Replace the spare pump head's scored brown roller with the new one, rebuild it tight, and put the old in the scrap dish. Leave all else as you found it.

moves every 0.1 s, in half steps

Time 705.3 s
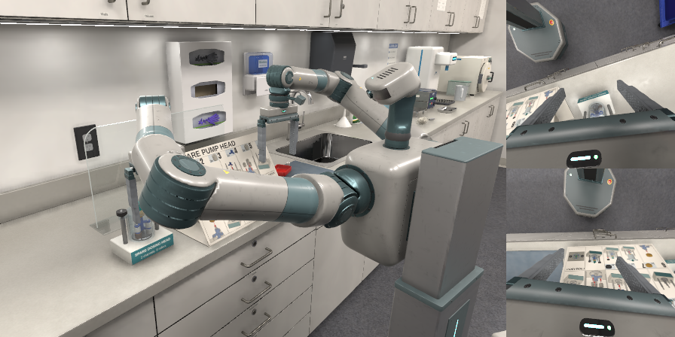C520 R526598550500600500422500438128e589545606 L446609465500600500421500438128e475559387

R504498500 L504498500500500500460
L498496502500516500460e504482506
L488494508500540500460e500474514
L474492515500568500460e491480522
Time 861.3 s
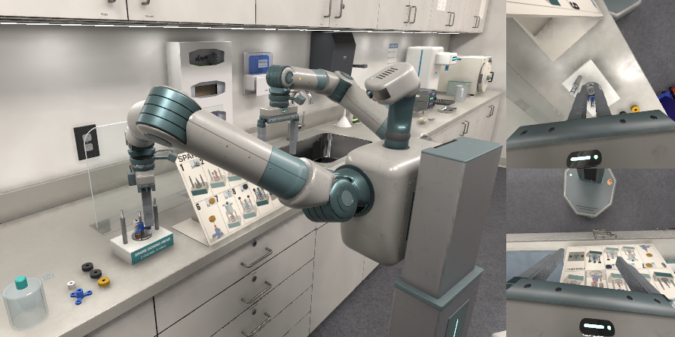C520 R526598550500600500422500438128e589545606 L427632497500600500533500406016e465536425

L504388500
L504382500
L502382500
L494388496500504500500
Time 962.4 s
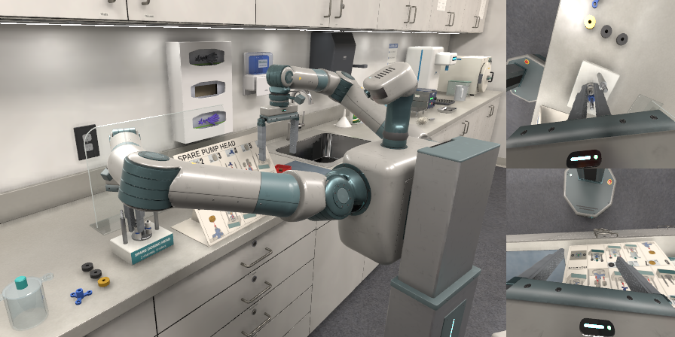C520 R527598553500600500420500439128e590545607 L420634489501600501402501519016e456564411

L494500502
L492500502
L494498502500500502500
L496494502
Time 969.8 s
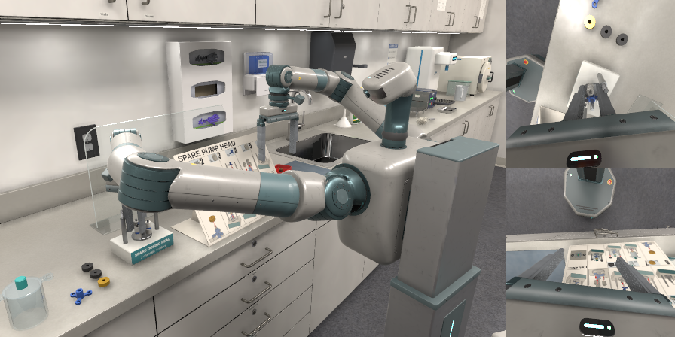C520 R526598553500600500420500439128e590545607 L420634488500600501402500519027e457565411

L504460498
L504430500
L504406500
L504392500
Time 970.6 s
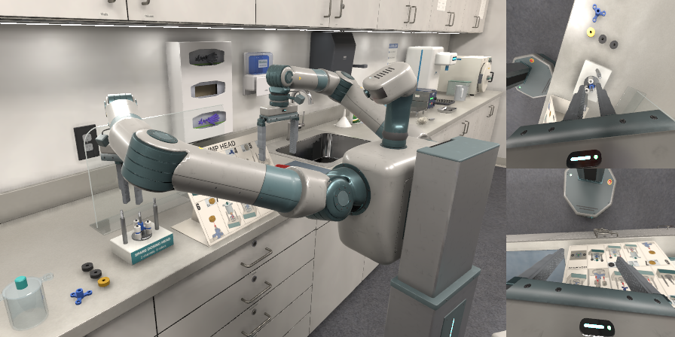C520 R526598553500600500420500439128e590545607 L420611488500600501402500518027e460554412

L464500414500448500500
L455546392498436500500e499584442
L448572380498428500500
L446584378498426500500
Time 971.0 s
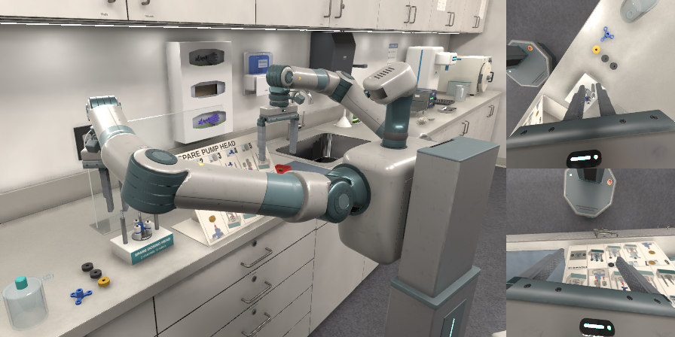C520 R526598552500600500420500439128e590545607 L413613472501600502401501486027e461564404

L446588378498426500500
L450586382498428500500
L455578394496436500500
Re496500498 L461572404496442500500e500630494
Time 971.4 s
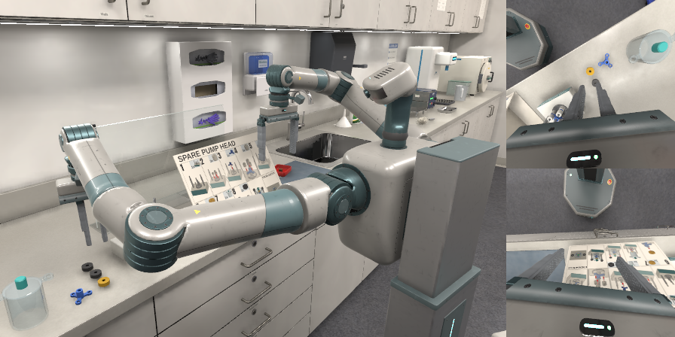C520 R526598552500600500420500439128e590545607 L404626454500600502414501449027e460589397

L466572415496446500500e506596494
L470578421496450500500e514580489
L477578437496462500500e517558485
L486572457e515536485
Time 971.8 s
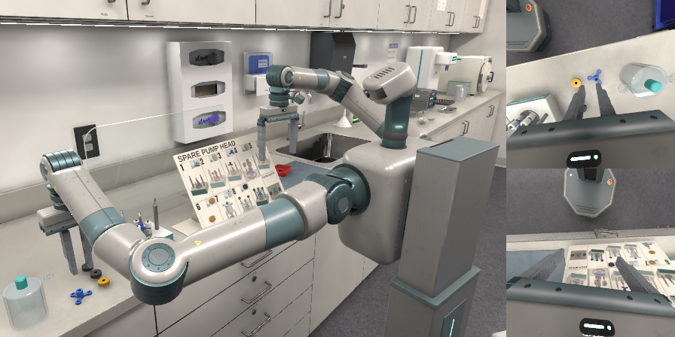C520 R526598553500600500420500439128e590545607 L399638442501600501431502428027e461605396

L495552478498490500500e511516487
L500530490
hold
hold
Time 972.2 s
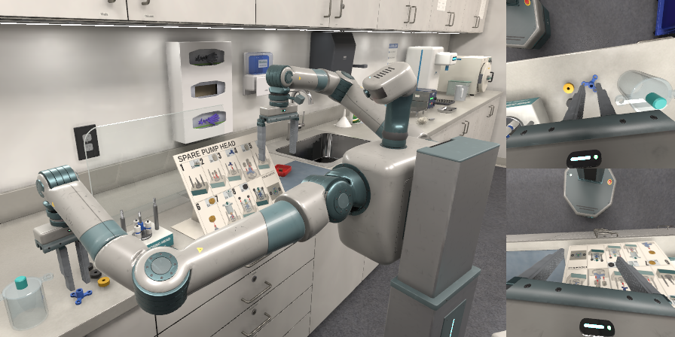C520 R526598553500600500420500439128e590545607 L398645440501600501434501425027e463607394

hold
L504514498498500502500e504502496
L504530496e508506492
L504536496e510508490
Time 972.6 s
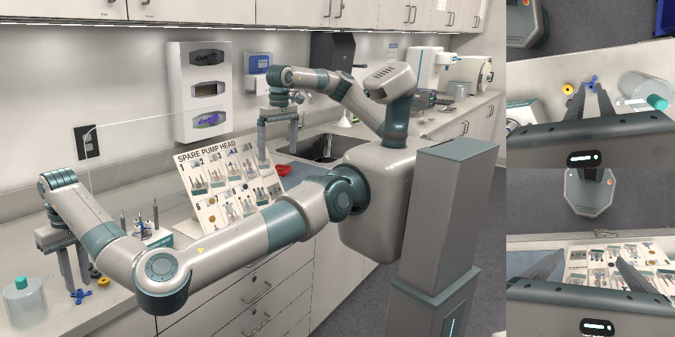C520 R526598553500600500420500439128e590545607 L398646439500600500434500425027e463608394

L504530496e508506492
L504516498
L504506500500500502483
hold
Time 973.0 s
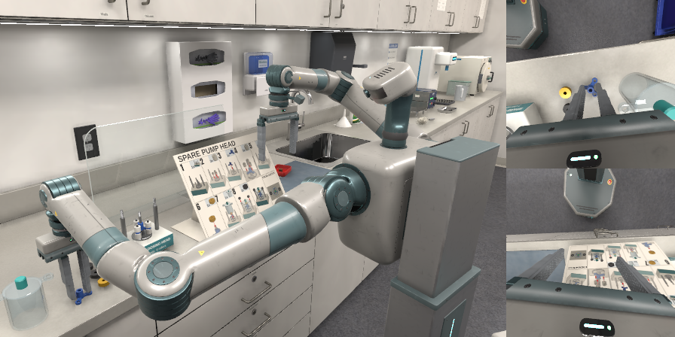C520 R526598553500600500420500439128e590545607 L398651439500600500434500425018e464609393

hold
L502498500500500500494
hold
hold
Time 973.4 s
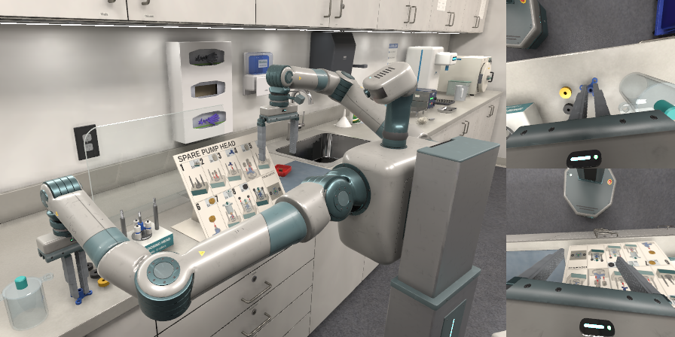C520 R526598553500600500420500439128e590545607 L398651439500600500434500425014e464609393

hold
L504470498
L504440500
L504408502
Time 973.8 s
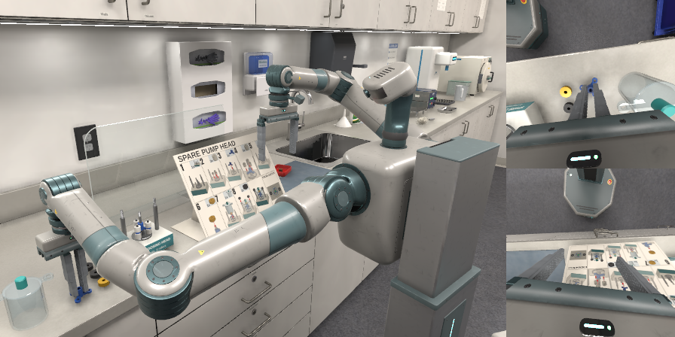C520 R526598553500600500420500439128e590545607 L398649439500600500434500425014e464608393

L506392508
L513386523500504500500
L522390543500508500500
L536400574500516500500
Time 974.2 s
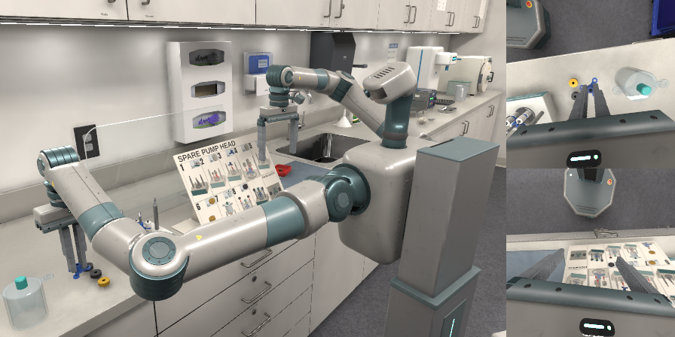C520 R526598553500600500420500439128e590545607 L398634441499600500433500425014e461598395

L547410600500520500500
L556416620500524500500
L560420629500526498500e486384545
L562420633502528498500e487380557
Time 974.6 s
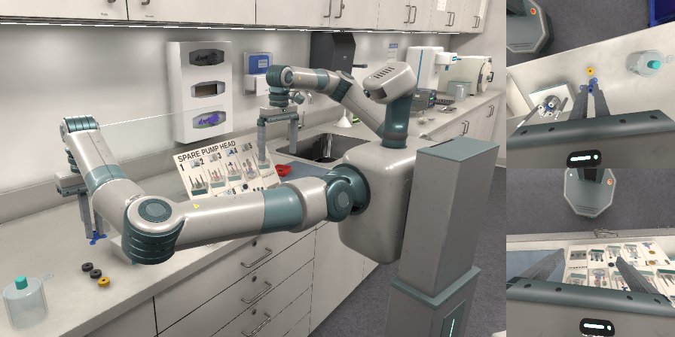C520 R526598553500600500420500439128e590545607 L405620456499600499426498433014e459581400

L562422635502528498500e489384565
L562422635502528498500e491386572
L562426635502526500500
L560450627502526500500
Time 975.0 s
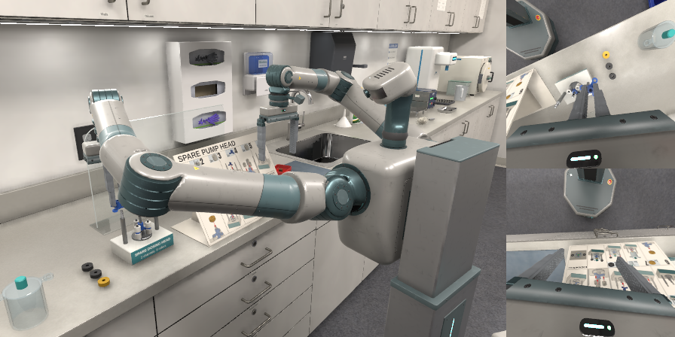C520 R526598553500600500420500439128e590545607 L415606479499600498416499446014e458562410

L553482614504524500500
L538530578
L522568545
L511582518
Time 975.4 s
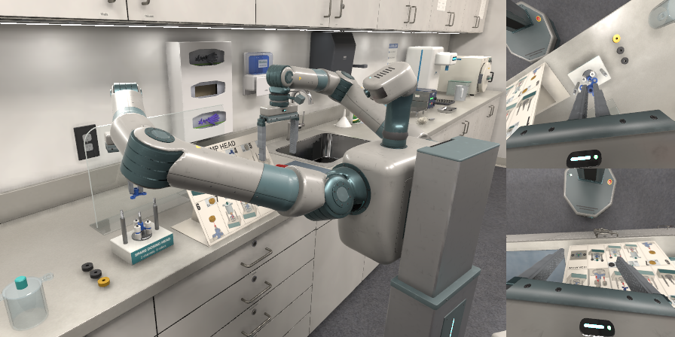C520 R526598553500600500420500439128e590545607 L421607494499600499411499455014e457556418

L504574504
L504548500
hold
hold
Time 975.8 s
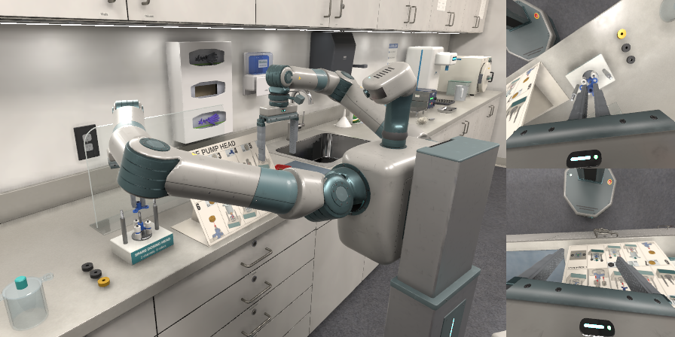C520 R526598552500600500420500439128e590545607 L421617494500600500411500455014e455560417

hold
hold
hold
L502500500
L502502500498502500500
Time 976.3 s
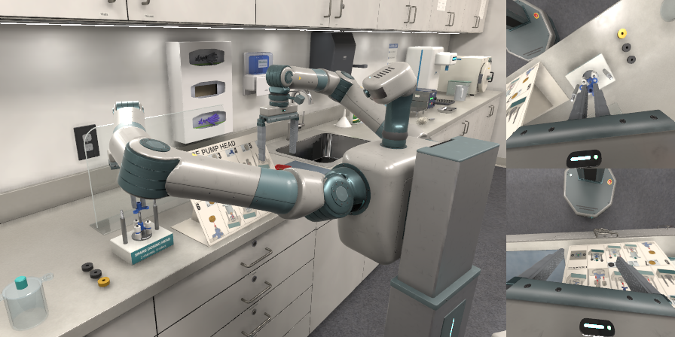C520 R526598553500600500420500439128e590545607 L422617494500600500411500455014e455560417

L502506500
L502508500
L502512500
L502512500
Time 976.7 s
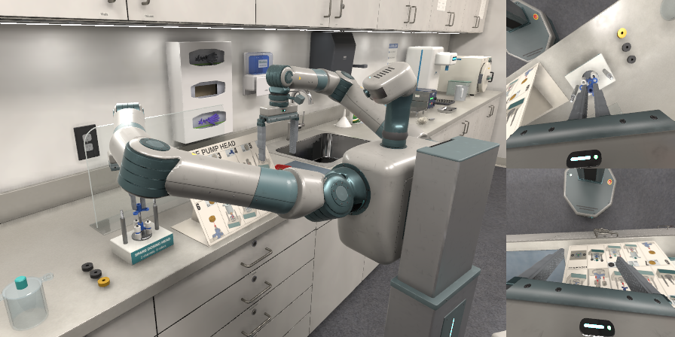C520 R526598553500600500420500439128e590545607 L421619494500600499410499456014e455560417

L502514498
L504512498
L504512500
L504512500
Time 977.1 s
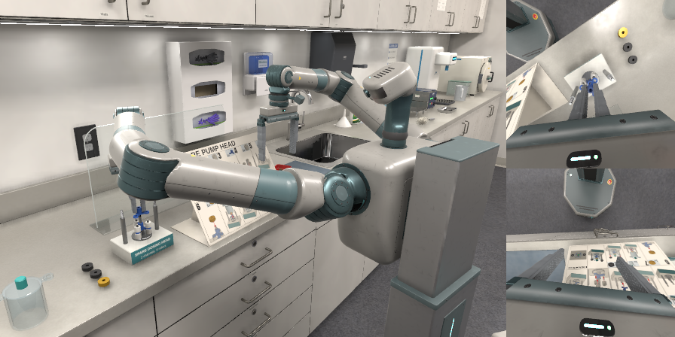C520 R526598553500600500420500439128e590545607 L421621494500600499410499456014e455561417

L502512500
L502514500
L502514500
L504514500
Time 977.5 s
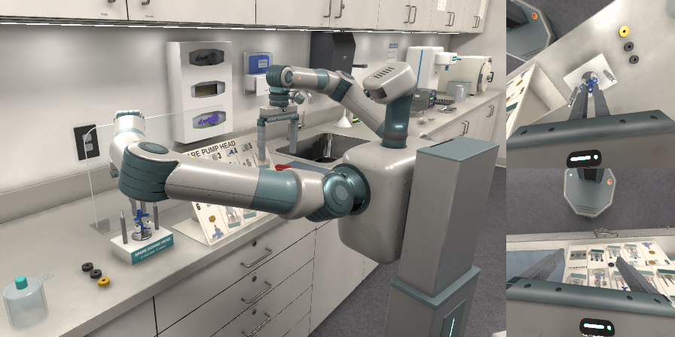C520 R526598553500600500420500439128e590545607 L421624494500600499410499456014e455562417

L504512500
L504512498e496512502
L502512498
L502512500
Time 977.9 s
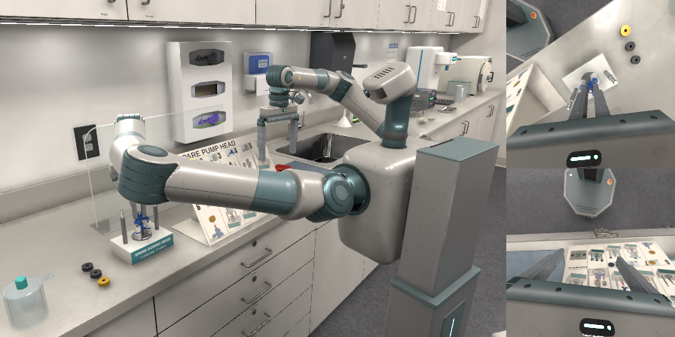C520 R526598553500600500420500439128e590545607 L421626494500600499410499456014e454563416

L502512500
L504512500
L504512500
hold
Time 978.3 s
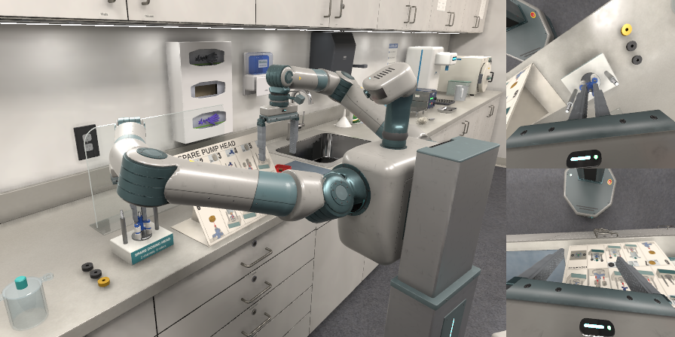C520 R526598553500600500420500439128e590545607 L421628494500600499410499456014e454564416

hold
L502504500500500498500
hold
L502498500500500500500
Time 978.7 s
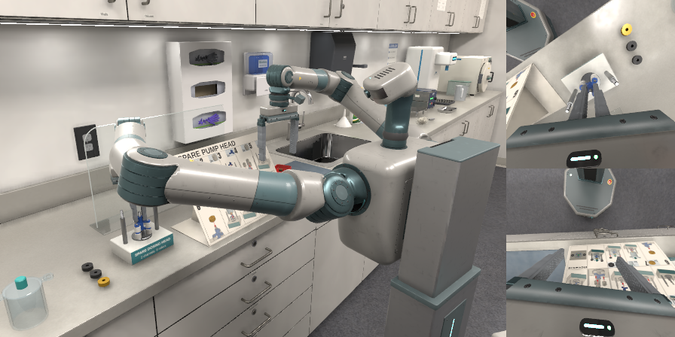C520 R526598553500600500420500439128e590545607 L421628494500600499410500456014e454564417

hold
hold
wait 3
L504498500500500500511
hold
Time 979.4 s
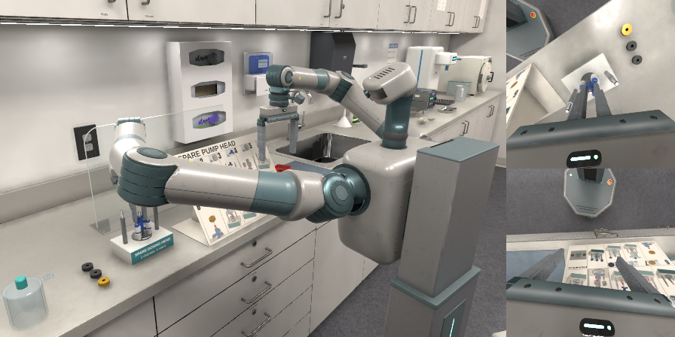C520 R526598553500600500420500439128e590545607 L421628494500600499410499456025e454564416

L504498498
hold
L504486498
L504460500
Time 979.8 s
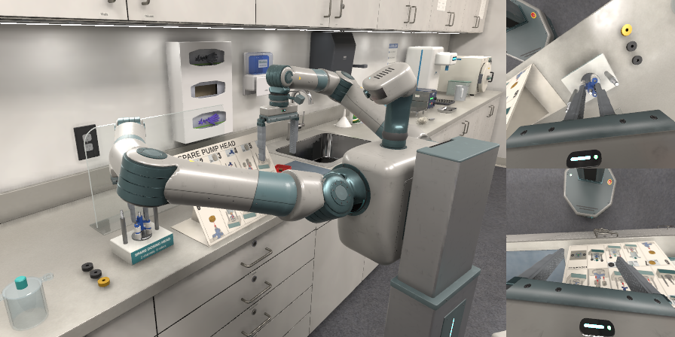C520 R526598553500600500420500439128e590545607 L421628494500600499410500456025e454564416

L502432500
L502406502
L504392500
L504384498
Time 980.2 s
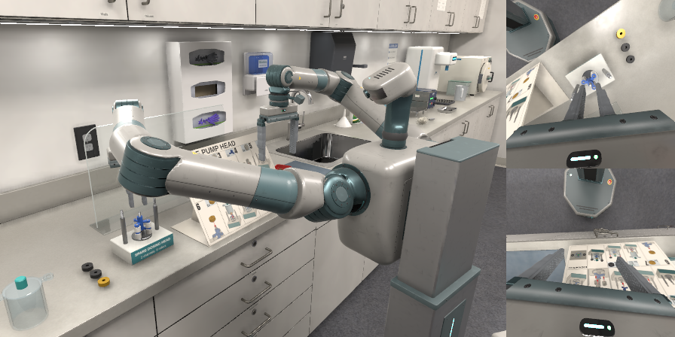C520 R526598553500600500420500439128e590545607 L421616494500600500410500456025e456559417

L499394486500496500514
L492422460500490500500
L481462429500482500500e506522466
L471510399500474500500e503562440
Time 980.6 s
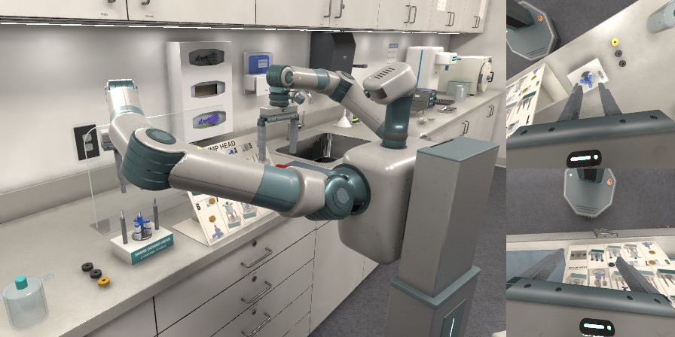C520 R526598553500600500420500439128e590545607 L419603488500600500413500451039e458555416

L466550381500470500500e503594426
L464572374500468500500e504614422
L464582372500466500500e507626428
L464584372498466500500e509634438
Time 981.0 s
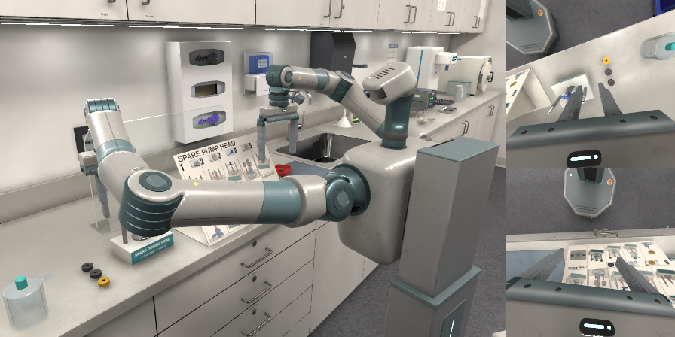C520 R526598552500600500420500439128e590545607 L413613469500600501423501437039e458572404

L468590379498468500500
L473596399498474500500
L480604425498480500500
L490606452498488500500
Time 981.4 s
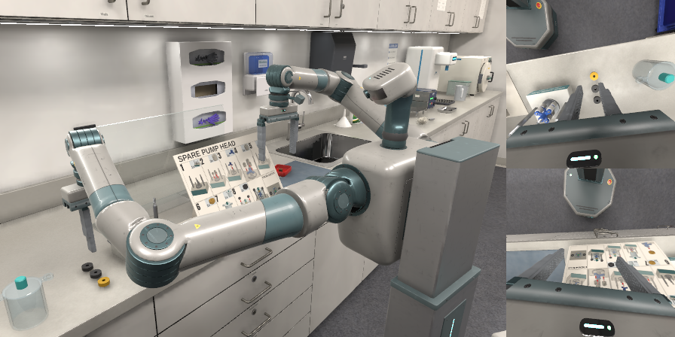C520 R526598552500600500420500439128e590545607 L408629453500600501432501426039e461593396

L497604474
L502588490
L502568496
L504540500
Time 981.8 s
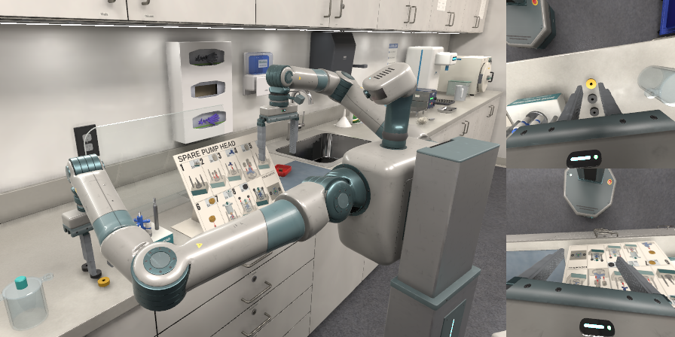C520 R526598553500600500420500439128e590545607 L408643451501600500434501425039e463605394

hold
hold
hold
hold
L502512498
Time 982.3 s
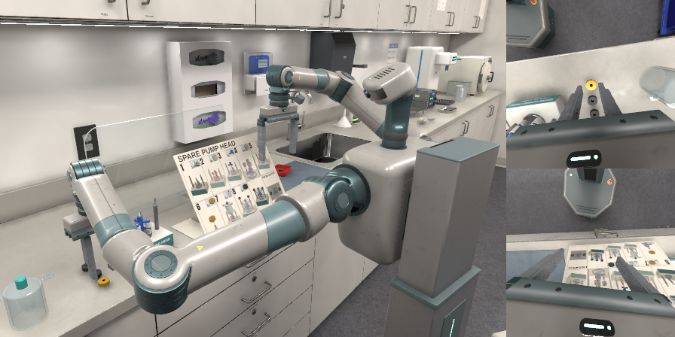C520 R526598553500600500420500439128e590545607 L408644451500600500433500425039e463606394

L502528496
L502538496e506514496
L502538498e506508494
L502528498e504504496
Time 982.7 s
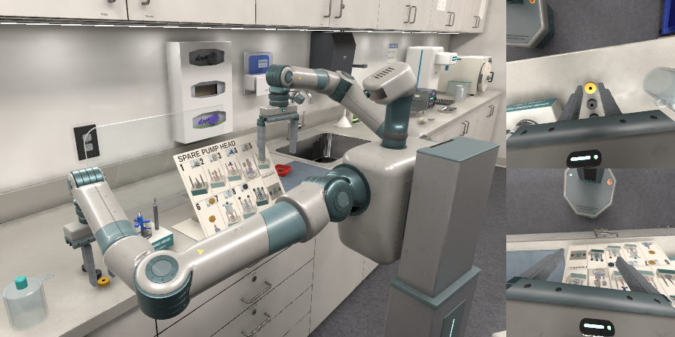C520 R526598553500600500420500439128e590545607 L408650451501600500433501425039e464609393

L504520500
hold
L504504500500500502483
hold
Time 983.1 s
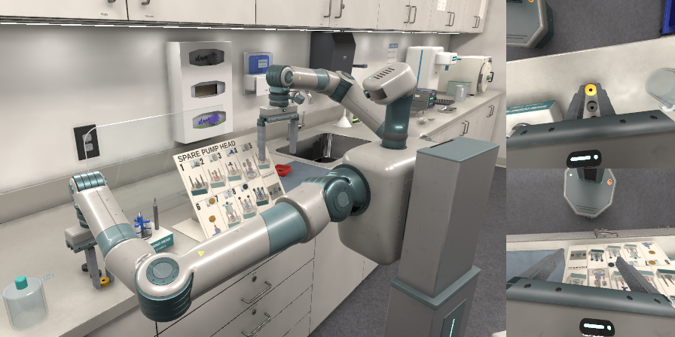C520 R526598553500600500420500439128e590545607 L408652451500600500433500425026e464610393

hold
hold
L502498500500500500493
L502498500500500500504
hold
